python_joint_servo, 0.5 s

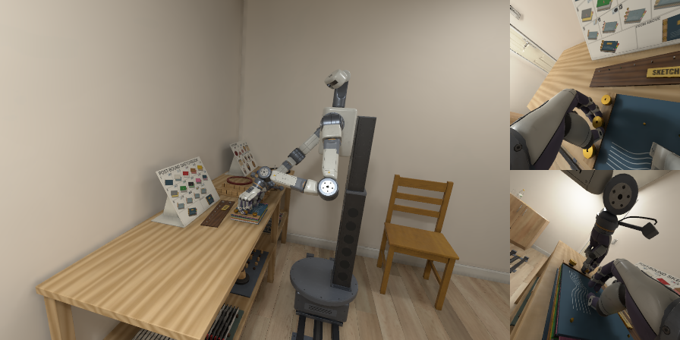R joints 40 -8 -89 50 1 16 40, 431 312 50, 13 66 -74, 14 73 67, 9, tips 15 37 122, 24 61 125, 7 61 125, -10 40 66, -21 39 59. L joints -9 32 1 108 0 -77 59, 439 435 56, 0 1 -100, -66 -75 0, 15, tips 15 -29 124, 24 -61 125, 6 -59 125, -10 -40 63, -21 -39 57. Torso joints 798. Base. Camera 41 1583 590, 29 -93 -25, -95 -31 5
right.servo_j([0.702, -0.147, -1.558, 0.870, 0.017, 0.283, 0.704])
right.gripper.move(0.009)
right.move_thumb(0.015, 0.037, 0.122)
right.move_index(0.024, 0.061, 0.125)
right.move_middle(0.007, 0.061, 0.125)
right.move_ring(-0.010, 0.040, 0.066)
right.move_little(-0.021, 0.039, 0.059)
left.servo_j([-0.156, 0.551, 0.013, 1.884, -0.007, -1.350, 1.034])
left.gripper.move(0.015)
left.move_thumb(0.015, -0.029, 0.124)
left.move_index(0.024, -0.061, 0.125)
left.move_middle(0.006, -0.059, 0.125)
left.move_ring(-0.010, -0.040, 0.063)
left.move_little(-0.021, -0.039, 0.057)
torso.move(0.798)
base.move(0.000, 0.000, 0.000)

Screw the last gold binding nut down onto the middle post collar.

right.servo_j([0.692, -0.161, -1.560, 0.820, 0.013, 0.301, 0.696])
right.gripper.move(0.042)
right.move_thumb(0.014, 0.004, 0.126)
right.move_index(0.024, 0.062, 0.125)
right.move_little(-0.021, 0.040, 0.059)
left.servo_j([-0.257, 1.100, -0.176, 1.756, 0.927, -0.618, 0.141])
left.gripper.move(0.000)
left.move_thumb(0.017, -0.051, 0.116)
left.move_index(0.022, -0.049, 0.121)
left.move_middle(0.005, -0.047, 0.120)
left.move_ring(-0.010, -0.041, 0.058)
left.move_little(-0.021, -0.040, 0.053)
torso.move(0.797)
